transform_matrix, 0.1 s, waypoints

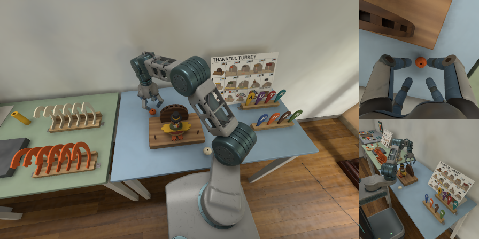R 604 239 107, 4 -2 -100, 48 88 0, 58, tips 0 -38 157, 38 0 158, 0 39 158, -38 0 158. Base. Head -7 54. Camera 13 154 741, 58 -8 -81, -13 -99 0
matrix: -0.875 0.483 0.040 0.604 0.483 0.876 -0.017 0.239 -0.043 0.005 -0.999 0.107; gripper: 0.058; thumb: 0.000 -0.038 0.157; index: 0.038 0.000 0.158; middle: 0.000 0.039 0.158; ring: -0.038 0.000 0.158
base: 0.000 0.000 0.000
head: -0.130 0.945

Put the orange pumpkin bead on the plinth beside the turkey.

matrix: -0.877 0.479 0.041 0.615 0.479 0.878 -0.006 0.245 -0.039 0.015 -0.999 0.073; gripper: 0.057; middle: 0.000 0.038 0.158
head: -0.128 0.940
